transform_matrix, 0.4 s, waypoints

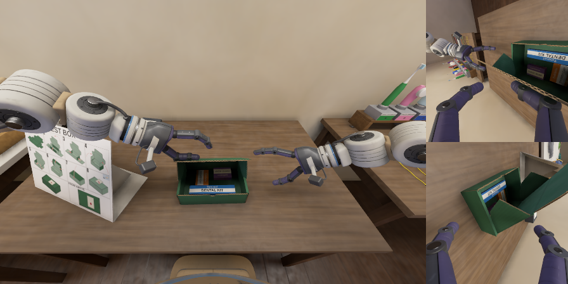R 385 -182 167, 21 75 -62, 30 56 77, 125, tips 0 -71 146, 0 70 147. L 363 33 274, 17 -80 -57, 5 59 -81, 45, tips 0 31 146, 0 -30 147. Base. Head 0 44. Camera 106 0 557, 72 0 -70, 0 -100 0
right matrix: -0.929 0.304 0.213 0.385 0.354 0.555 0.752 -0.182 0.110 0.774 -0.623 0.167; gripper: 0.125; thumb: 0.000 -0.071 0.146; index: 0.000 0.070 0.147
left matrix: -0.984 0.054 0.168 0.363 -0.104 0.588 -0.802 0.033 -0.142 -0.807 -0.573 0.274; gripper: 0.045; thumb: 0.000 0.031 0.146; index: 0.000 -0.030 0.147
base: 0.000 0.000 0.000
head: 0.002 0.768

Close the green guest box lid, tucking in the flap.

right matrix: -0.734 0.651 0.194 0.418 0.424 0.216 0.880 -0.203 0.531 0.728 -0.435 0.160
left matrix: -0.984 0.054 0.168 0.362 -0.105 0.587 -0.803 0.033 -0.142 -0.808 -0.572 0.274; thumb: 0.000 0.031 0.145
